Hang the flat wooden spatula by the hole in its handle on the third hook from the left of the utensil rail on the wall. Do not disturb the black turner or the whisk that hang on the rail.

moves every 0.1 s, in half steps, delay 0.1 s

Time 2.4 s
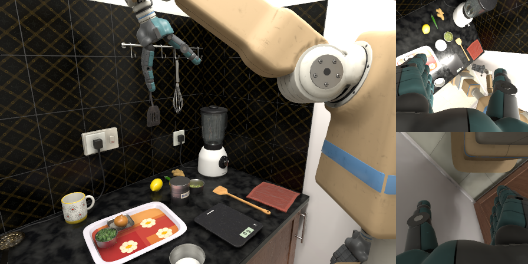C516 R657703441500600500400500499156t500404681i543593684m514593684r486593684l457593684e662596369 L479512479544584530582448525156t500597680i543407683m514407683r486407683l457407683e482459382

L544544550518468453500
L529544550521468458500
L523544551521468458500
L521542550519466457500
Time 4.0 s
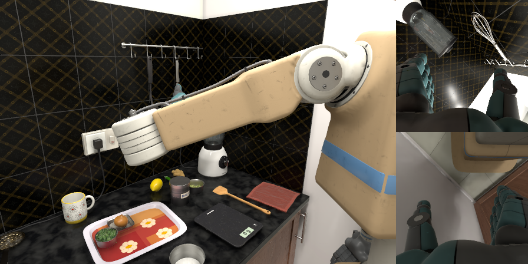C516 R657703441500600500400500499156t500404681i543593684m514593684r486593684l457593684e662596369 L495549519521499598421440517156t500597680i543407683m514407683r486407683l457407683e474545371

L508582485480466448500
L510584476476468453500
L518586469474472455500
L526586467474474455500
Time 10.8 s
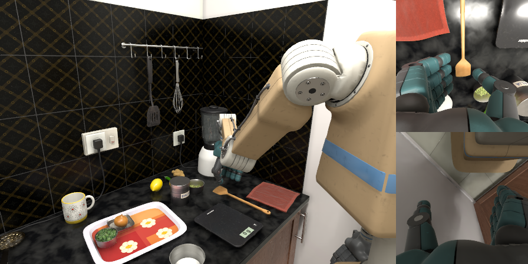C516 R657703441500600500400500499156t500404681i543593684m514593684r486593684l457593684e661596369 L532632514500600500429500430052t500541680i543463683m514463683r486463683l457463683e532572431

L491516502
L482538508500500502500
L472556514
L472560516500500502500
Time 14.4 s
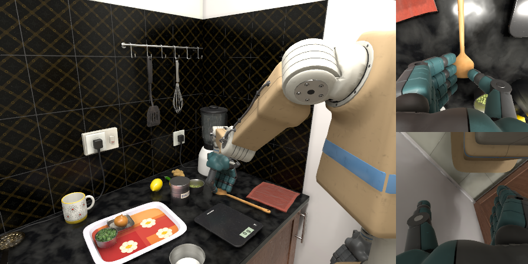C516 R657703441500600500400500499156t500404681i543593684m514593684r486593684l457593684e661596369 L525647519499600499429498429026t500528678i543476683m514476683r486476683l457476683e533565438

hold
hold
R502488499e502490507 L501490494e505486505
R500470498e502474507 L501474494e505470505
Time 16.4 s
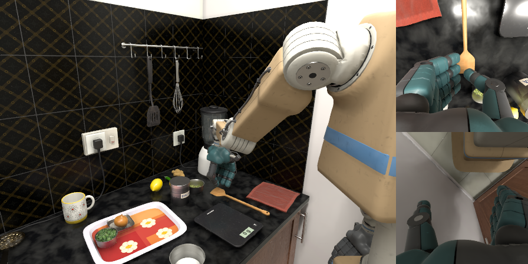C516 R657694441500600500400500499156t500404681i543593684m514593684r486593684l457593684e661588368 L525639518499600498429498429016t500522680i543480683m514480683r486480683l457480683e533559436

L498498489t500519500i500483500m500483500r500483500l500483500
L500498492502498500500
L500500490
L503496497t500504500
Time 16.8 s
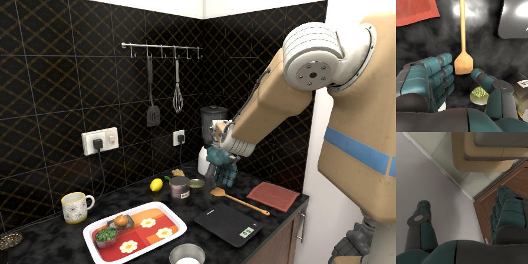C516 R657694441500600500400500499156t500404681i543593684m514593684r486593684l457593684e661588368 L524640516499600499430498428049t500539680i543464683m514464683r486464683l457464683e532561434

hold
hold
hold
hold
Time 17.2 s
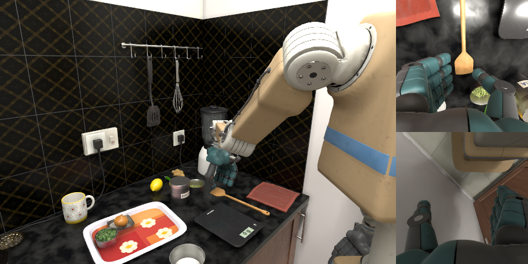C516 R657694441500600500400500499156t500404681i543593684m514593684r486593684l457593684e661588368 L524640517499600499430498428051t500540680i543463683m514463683r486463683l457463683e532560435

L501496494
L498504489500498500500
L496516483
L495522480500496500500
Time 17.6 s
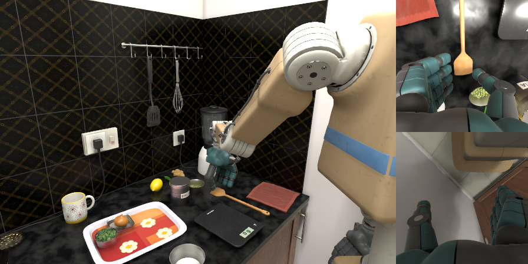C516 R657694441500600500400500499156t500404681i543593684m514593684r486593684l457593684e661588368 L523642515499600499431498428051t500540680i543463683m514463683r486463683l457463683e532561434

L496522483
L498520489500498500500
L501516494
L503506497
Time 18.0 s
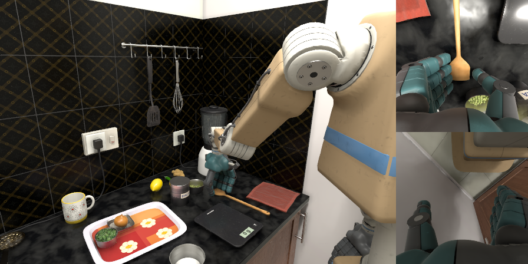C516 R657694441500600500400500499156t500404681i543593684m514593684r486593684l457593684e661588368 L523647514499600499432498426050t500540680i543463683m514463683r486463683l457463683e532562433

hold
hold
Lt500495500i500504500m500504500r500504500l500504500
hold
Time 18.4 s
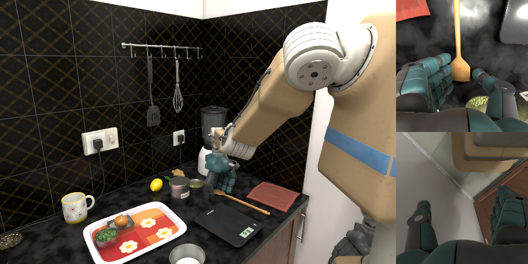C516 R657694441500600500400500499156t500404681i543593684m514593684r486593684l457593684e661588368 L523647514499600499432499426050t500540680i543464683m514464683r486464683l457464683e532562433

Li500504500m500504500r500504500l500504500
Lt500495500i500504500m500504500r500504500l500504500
Lt500495500i500504500m500504500r500504500l500504500
Lt500495500i500504500m500504500r500504500l500504500
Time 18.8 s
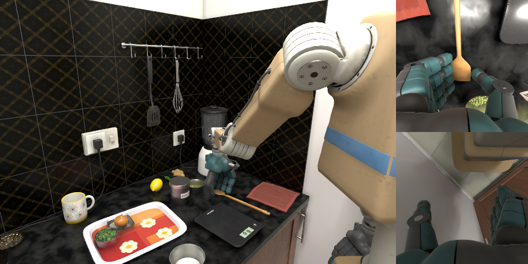C516 R657694441500600500400500499156t500404681i543593684m514593684r486593684l457593684e661588368 L523647514499600499432499427041t500536680i543468683m514468683r486468683l457468683e532562433

Lt500499500i500504500m500499500r500504500l500504500
Li500505500r500505500l500505500
Lr500501500
Li500505500r500499500l500505500
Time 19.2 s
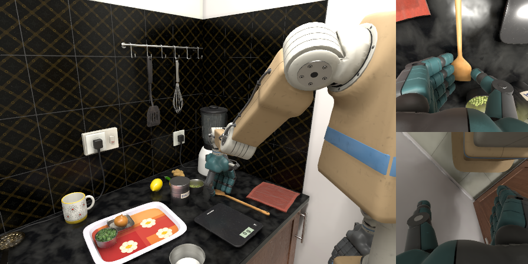C516 R657694441500600500400500499156t500404681i543593684m514593684r486593684l457593684e661588368 L523647514499600499432499427041t500536681i543470684m514470684r486470684l457470684e532562433

Lt500499500i500505500r500499500l500505500
hold
hold
hold
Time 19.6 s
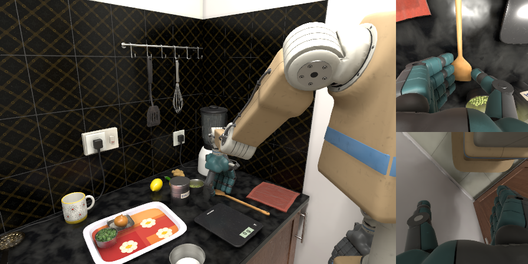C516 R657694441500600500400500499156t500404681i543593684m514593684r486593684l457593684e661588368 L523647514499600499432499426041t500536681i543470684m514470684r486470684l457470684e532562433

hold
hold
Lt500494498i500502499m500502499r500502499l500502499
Lt500486496i500506499m500506499r500506499l500506499
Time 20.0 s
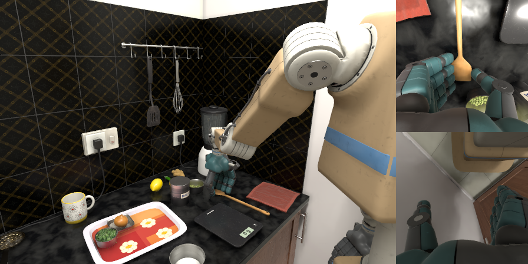C516 R657694441500600500400500499156t500404681i543593684m514593684r486593684l457593684e661588368 L523647514499600499432499426041t500536681i543470684m514470684r486470684l457470684e532562433

Lt500477492i500510497m500510497r500510497l500510497
Lt500476492i500511497m500511497r500511497l500511497
hold
Lt500483494i500508498m500508498r500508498l500508498
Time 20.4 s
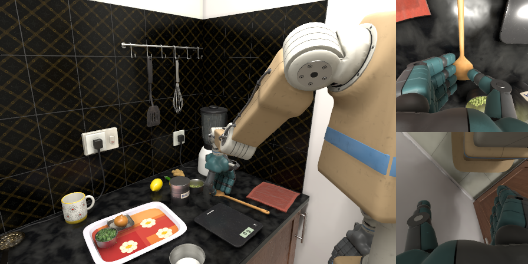C516 R657694441500600500400500499156t500404681i543593684m514593684r486593684l457593684e661588368 L523647514499600499432499426027t500527678i543474682m514474682r486474682l457474682e532562433

hold
hold
L501492494
L501486494
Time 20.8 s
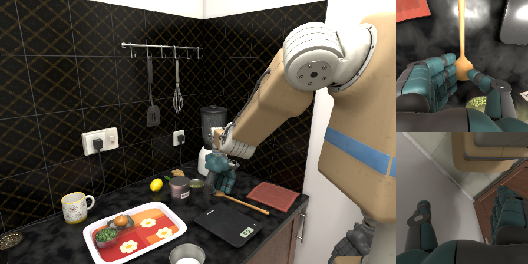C516 R657694441500600500400500499156t500404681i543593684m514593684r486593684l457593684e661588368 L523647514500600498432498426025t500526678i543475682m514475682r486475682l457475682e532562433

L501476496
L501468496
L503494497
hold
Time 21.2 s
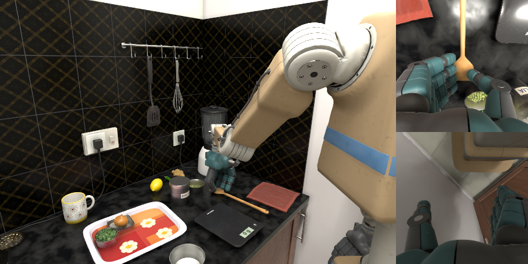C516 R657694441500600500400500499156t500404681i543593684m514593684r486593684l457593684e661588368 L523644513499600499432498426024t500525677i543475682m514475682r486475682l457475682e531563432

hold
hold
hold
R503498497
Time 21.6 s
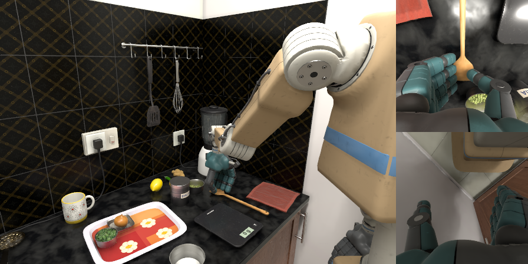C516 R657694441500600500400500499156t500404681i543593684m514593684r486593684l457593684e661588368 L523645514499600499432498426024t500525677i543475682m514475682r486475682l457475682e532562432

R509502490 L501488496
R516506485 L503480497
R516506483 L503472497
R514504483 L503468497
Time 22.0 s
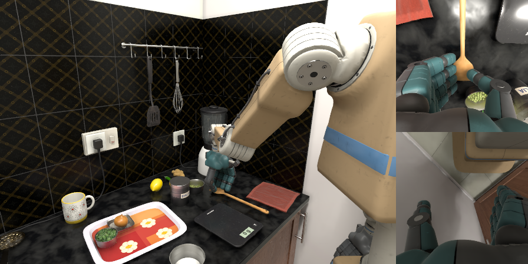C516 R660695439500600499400500499156t500404681i543593684m514593684r486593684l457593684e663588367 L523642513499600499432498426024t500525677i543475682m514475682r486475682l457475682e531563431

R514504485 L501472496
R511504488 L501480496
hold
L502492499
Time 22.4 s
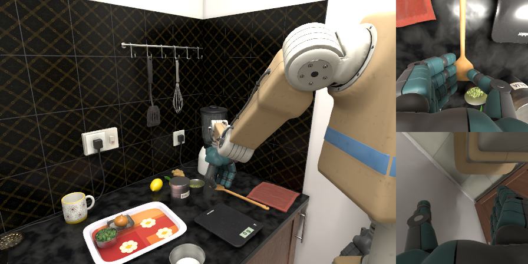C516 R662697437500600500400500499156t500404681i543593684m514593684r486593684l457593684e664588365 L523638513499600499432498426024t500525677i543475682m514475682r486475682l457475682e530563431

hold
hold
hold
hold
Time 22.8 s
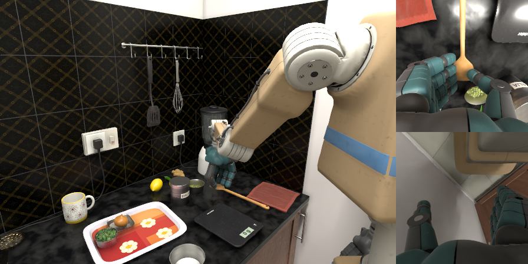C516 R662697437500600500400500499156t500404681i543593684m514593684r486593684l457593684e664588365 L523638513499600499432498426024t500525677i543475682m514475682r486475682l457475682e530563431

R503496497
hold
hold
L503496497
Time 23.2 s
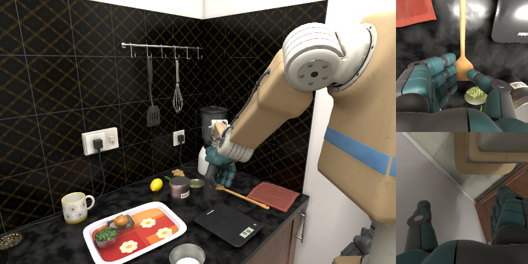C516 R662696436500600500400500499156t500404681i543593684m514593684r486593684l457593684e664588365 L523638513499600499432498426024t500525677i543475682m514475682r486475682l457475682e530563431

hold
hold
L500496482500492500500
L500496465500482500500
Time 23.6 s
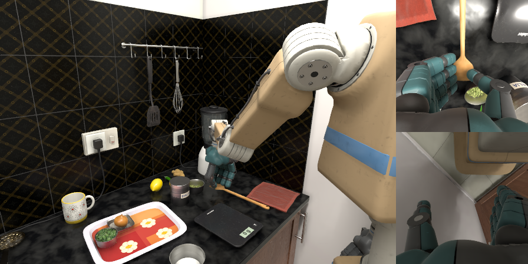C516 R662696437500600499400500499156t500404681i543593684m514593684r486593684l457593684e664588365 L523638512499600499434498425024t500525677i543475682m514475682r486475682l457475682e530564430

L497496446502474499500
L497494437502468499500
R500496498 L496496433500464498500
L495496437500464498500
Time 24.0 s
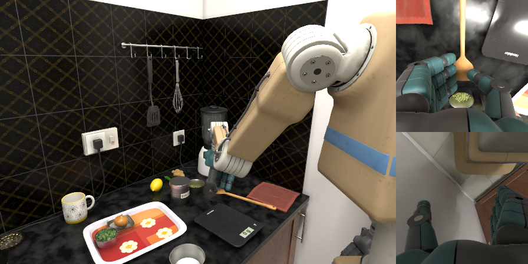C516 R662696436500600500400500500156t500404681i543593684m514593684r486593684l457593684e664588365 L522638500500600501453500412024t500525677i543475682m514475682r486475682l457475682e525572416

L494498439498464500500
L492498438498464500500
L490496440498464500500
R502498499 L488496439498464500500
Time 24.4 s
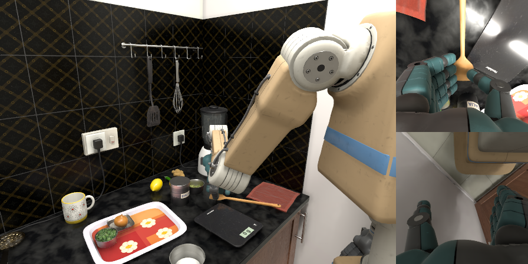C516 R662696437500600500400500499156t500404681i543593684m514593684r486593684l457593684e664588365 L519638487500600501480501402024t500525677i543475682m514475682r486475682l457475682e521577403

L489496442498466500500
L487496443498466500500
L484496447498464500500
L484498449498464500500
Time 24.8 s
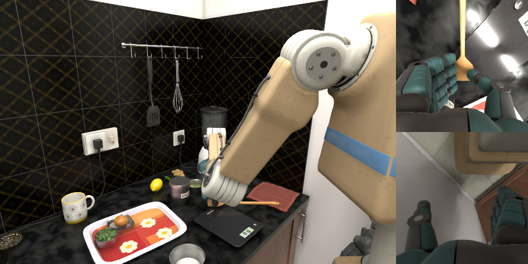C516 R662696436500600500400500499156t500404681i543593684m514593684r486593684l457593684e664588365 L516638475500600500507500400024t500525677i543475682m514475682r486475682l457475682e516578391

L481498450500464500500
L481496452500466500500
L481496452498466500500
L484498457499470498500
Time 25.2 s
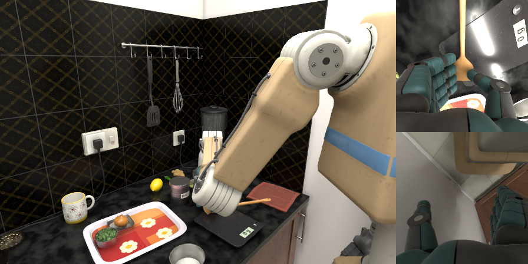C516 R662696436500600500400500499156t500404681i543593684m514593684r486593684l457593684e664588365 L512638465500600500533500406024t500525677i543475682m514475682r486475682l457475682e510577381

L487506468500480500500
L493512478500490500500
L497514485
L498512489
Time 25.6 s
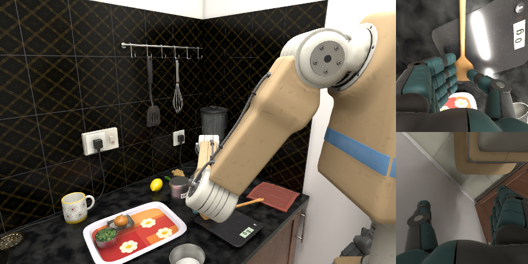C516 R662696436500600500400500499156t500404681i543593684m514593684r486593684l457593684e664588365 L509641459500600500543500410024t500525677i543475682m514475682r486475682l457475682e508576376

L501506494
hold
hold
Lt500485495
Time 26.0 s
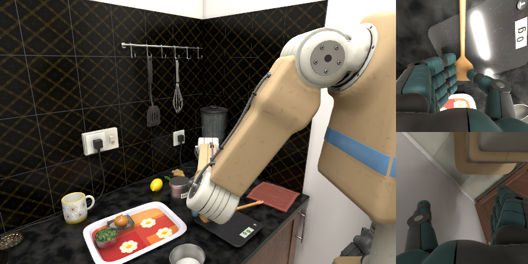C516 R662696436500600500400500499156t500404681i543593684m514593684r486593684l457593684e664588365 L509642459500600500542500409024t500525677i543475682m514475682r486475682l457475682e509576375

Lt500491498i500503499m500503499r500503499l500503499
Lt500503501i500496500m500496500r500496500l500496500
Lt500510503i500492501m500492501r500492501l500492501
Lt500512503i500492501m500491501r500491501l500492501
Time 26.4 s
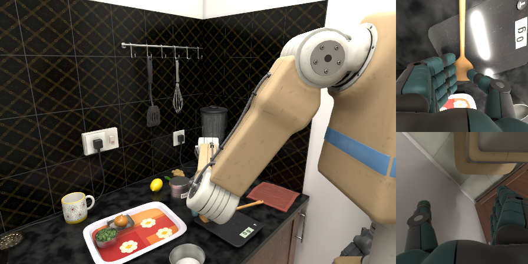C516 R662696436500600500400500499156t500404681i543593684m514593684r486593684l457593684e664588365 L509642459500600500542500409029t500527678i543472683m514472683r486472683l457472683e509576376

Lt500513503m500493501l500494501
Lt500507501m500497500
Lt500503500m500499500r500499500
hold
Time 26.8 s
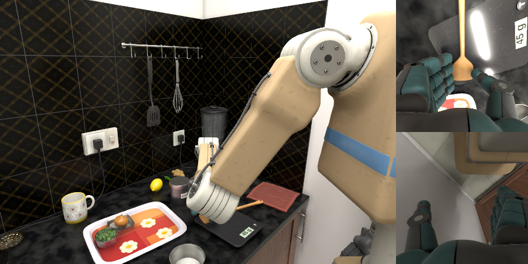C516 R662696436500600500400500499156t500404681i543593684m514593684r486593684l457593684e664588365 L509642459500600500542500409045t500537680i543467683m514467683r486467683l457467683e509576376

hold
L504480499
L510466502
L533470516496500499500
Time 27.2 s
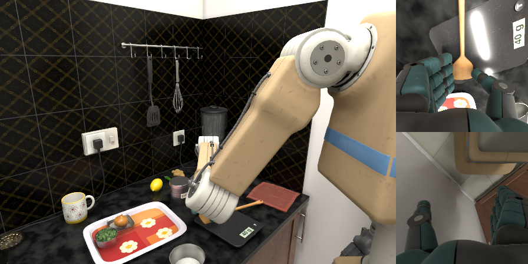C516 R662696436500600500400500499156t500404681i543593684m514593684r486593684l457593684e664588365 L510639459500600500542500409045t500537680i543467683m514467683r486467683l457467683e508576376

L557486526491500496500t500497500i500503500m500503500r500503500l500503500
L570496533489500495500t500492500i500508500m500508500r500508500l500508500
L574498536489500495500t500498500i500501500m500501500r500501500l500501500
L570498535489500495500t500491498i500503499m500503499r500503499l500503499
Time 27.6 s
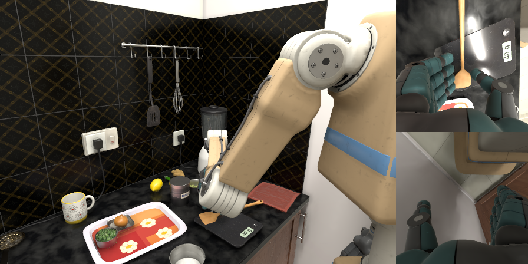C516 R662696437500600500400500499156t500404681i543593684m514593684r486593684l457593684e664588365 L523638466504600493543492410036t500533680i543471683m514471683r486471683l457471683e519580388

L568498533491502496500t500497500i500503500m500503500r500503500l500503500
L568498533491502496500t500496500
L570498533491500496500t500497501i500504501m500504501r500504501l500504501
L572498536491500496500t500496500i500504500m500504500r500504500l500504500
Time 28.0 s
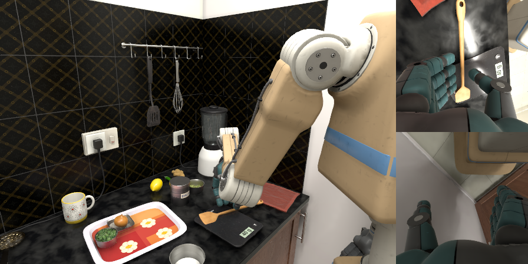C516 R662696436500600500400500499156t500404681i543593684m514593684r486593684l457593684e664588365 L538638474507599485542483411030t500530680i543474683m514474683r486474683l457474683e531581401

L568498533491500496500t500493498i500503499m500503499r500503499l500503499
L554498525493500496500t500499500i500502500m500502500r500502500l500502500
L537496517497500497500t500496499i500502500m500502500r500502500l500502500
L517496506t500491497i500504499m500504499r500504499l500504499
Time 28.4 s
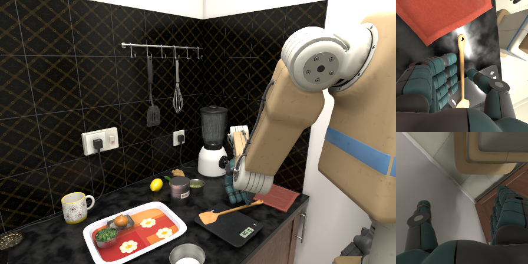C516 R662696437500600500400500499156t500404681i543593684m514593684r486593684l457593684e664588365 L550638480509597479541477412023t500526679i543477683m514477683r486477683l457477683e540579411

L506496499t500500501i500501500m500501500r500501500l500501500
Li500499500m500499500r500499500l500499500
Lt500504502
hold
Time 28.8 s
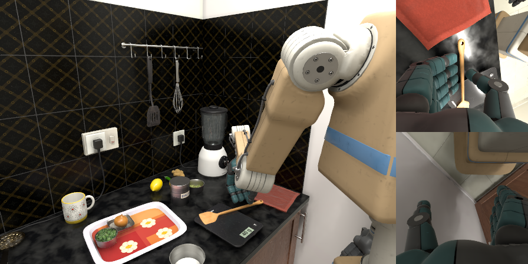C516 R662696436500600500400500499156t500404681i543593684m514593684r486593684l457593684e664588365 L551638480510597479541477412021t500524680i543478683m514478683r486478683l457478683e540579411

hold
hold
L499498498
hold
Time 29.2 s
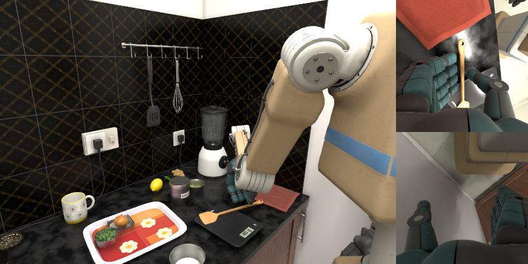C516 R662696436500600500400500499156t500404681i543593684m514593684r486593684l457593684e664588365 L550638480510597479541477412022t500525680i543477683m514477683r486477683l457477683e540579411

hold
hold
L503502497t500499500
L505506495t500496499i500501500m500501500r500501500l500501500
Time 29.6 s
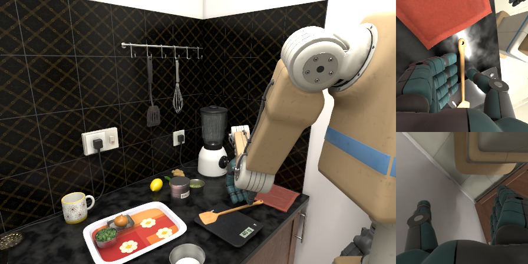C516 R662696436500600500400500499156t500404681i543593684m514593684r486593684l457593684e664588365 L550639480510597479541477412022t500525680i543477683m514477683r486477683l457477683e540579411

L506512493500498500500t500499500i500499500m500499500r500499500l500499500
L504516493t500495499i500501500m500501500r500501500l500501500
L504520491t500492497i500503499m500503499r500503499l500503499
L504518493t500491497i500504499m500504499r500504499l500504499
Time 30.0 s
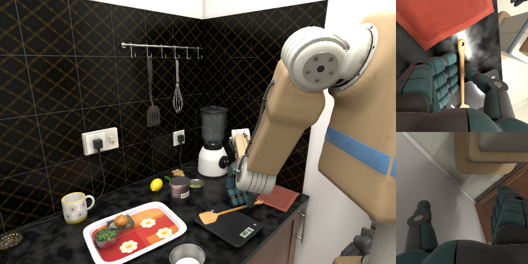C516 R662696436500600500400500499156t500404681i543593684m514593684r486593684l457593684e664588365 L551643479510597479542477412018t500522679i543478683m514478683r486478683l457478683e541580409

L503512495t500502500i500499500m500499500r500499500l500499500
L503508497t500505502i500499501m500499501r500499501l500499501
Li500499501m500499501r500499501l500499501
hold
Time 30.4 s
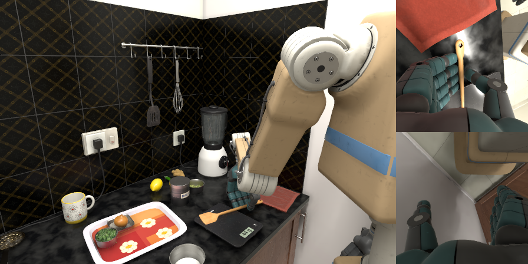C516 R662696436500600500400500499156t500404681i543593684m514593684r486593684l457593684e664588365 L551646479510597479542477412018t500522679i543478683m514478683r486478683l457478683e542580409

Lt500500501i500502500m500502500r500502500l500502500
Lt500496500i500505500m500505500r500505500l500505500
Lt500496500
Lt500495500i500504500m500504500r500504500l500504500
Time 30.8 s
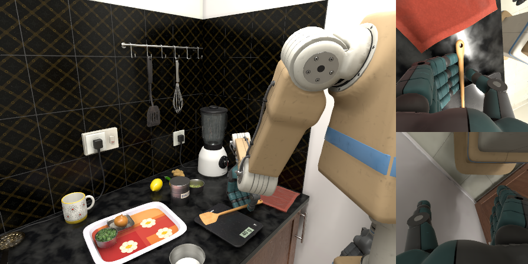C516 R662696436500600500400500499156t500404681i543593684m514593684r486593684l457593684e664588365 L551646479510597479542477412013t500521680i543482683m514482683r486482683l457482683e542580409

Lt500496500i500505500m500505500r500505500l500505500
Lt500499500
Lt500501500i500499500m500500501r500501500l500505500
Lt500492497i500502499m500502499r500502499l500502499
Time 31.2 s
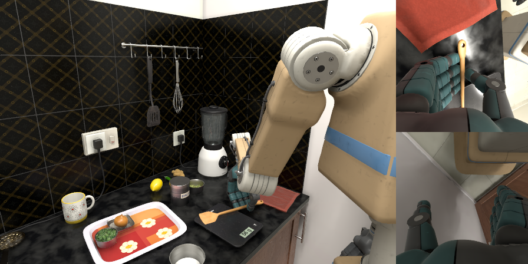C516 R662696436500600500400500499156t500404681i543593684m514593684r486593684l457593684e664588365 L551646479510597479542477412009t500520681i543485684m514485684r486485684l457485684e542580409

Lt500483493i500505498m500505498r500505498l500505498
Lt500476489i500508496m500508496r500508496l500508496
Lt500478490
Li500509496m500509496r500509496l500509496
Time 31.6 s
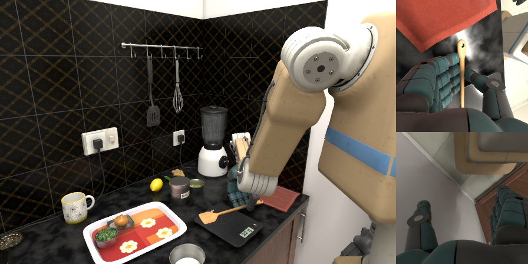C516 R662696436500600500400500499156t500404681i543593684m514593684r486593684l457593684e664588365 L551646479510597479542477412006t500517679i543485683m514485683r486485683l457485683e542580409

hold
hold
R500492498 L500492498
R500482498e501486506 L500482498e501482506
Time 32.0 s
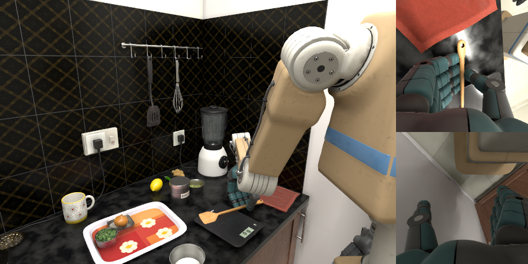C516 R662696436500600500400500499156t500404681i543593684m514593684r486593684l457593684e664588365 L551645479510597479542477412006t500517679i543485683m514485683r486485683l457485683e542580409

R500476498e502476507 L501474496e501472506
R500478498e504478509 L502476499e502474507
hold
hold
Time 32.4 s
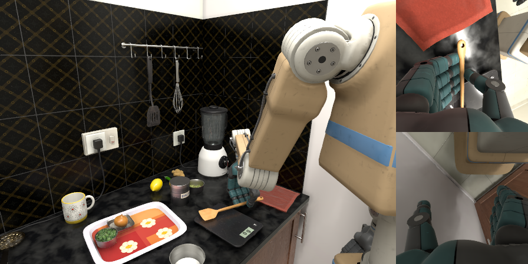C516 R662692436500600500400500499156t500404681i543593684m514593684r486593684l457593684e664584365 L551642479510597479542477412006t500517679i543485683m514485683r486485683l457485683e542576409

hold
hold
hold
L495478511505494503500
